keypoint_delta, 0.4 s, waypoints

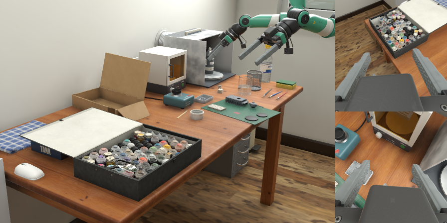R 225 485 2158, -66 75 8, 12 1 99, 80. L 295 342 1493, -74 54 -40, -47 0 88, 80. Base. Camera 686, 1 34 94, 100 -2 0

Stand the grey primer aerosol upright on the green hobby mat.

R554527623493511573573508545 L500500500500500500500500500 B500500500
